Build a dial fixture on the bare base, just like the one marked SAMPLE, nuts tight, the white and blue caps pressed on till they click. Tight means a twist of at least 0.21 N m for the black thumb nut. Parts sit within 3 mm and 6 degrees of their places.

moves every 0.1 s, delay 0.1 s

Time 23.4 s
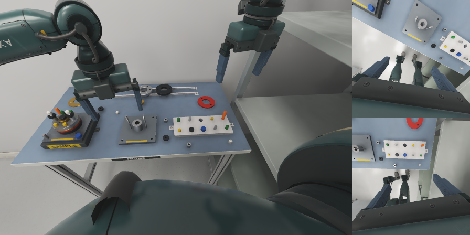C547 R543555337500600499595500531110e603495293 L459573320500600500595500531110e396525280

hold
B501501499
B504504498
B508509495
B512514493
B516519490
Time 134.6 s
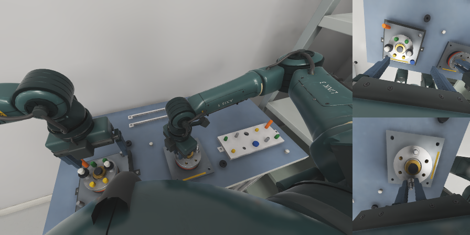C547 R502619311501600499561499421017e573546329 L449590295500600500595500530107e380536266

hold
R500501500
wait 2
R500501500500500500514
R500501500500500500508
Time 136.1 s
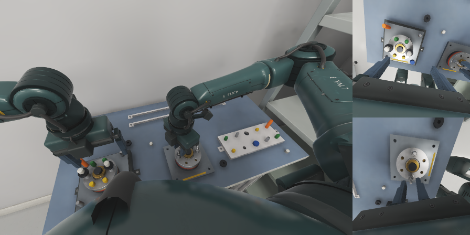C547 R503608311500600500562500421025e575542329 L449590295500600500595500530107e380536266

R540487516500493500500
R549503520500492500500
R550511520500492500500e550501469
R549514520500492499500
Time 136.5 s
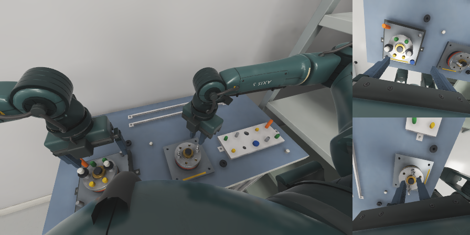C547 R520603318500600500569500428028e592538321 L449590295500600500595500530107e380536266

R549513520500492499500
R549513520500492499500
R550514521500492500500
R549514520500492500500
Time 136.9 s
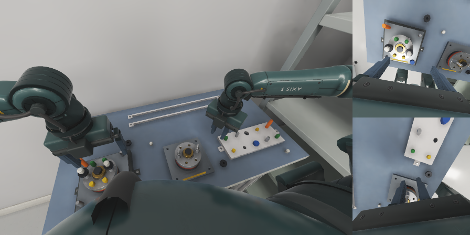C547 R541609326500600499577500436028e610539306 L449589295500600500595500530107e380536266

R549513521500492499500
R549513521500491499500
R549513521500491500500
R549513520501492500500
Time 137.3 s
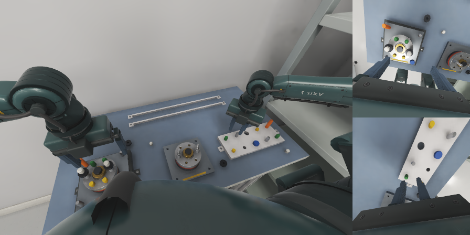C547 R561614335500600499584499446028e619541293 L449589295500600500595500530107e380536266

R549513520501492499500
R548513520500492499500
R545512519500492500500
R537510515500494500500
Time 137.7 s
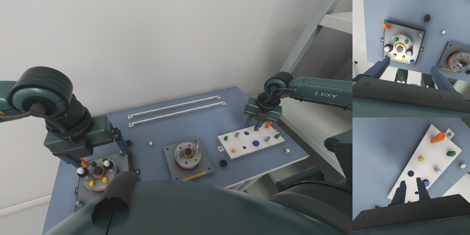C547 R581620343500600499590499456028e623541286 L449589295500600500595500530107e380536266

R528507511500495500500
R517504508
R510503505501498499500
R505502502
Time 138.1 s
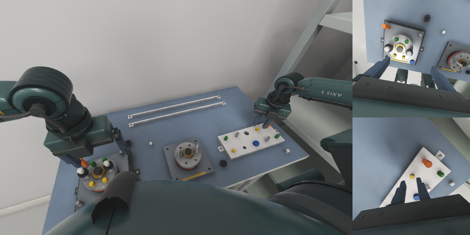C547 R592623347499600499592500461028e623541284 L449589295500600500595500530107e380536266

hold
hold
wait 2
R501509500
R501518500
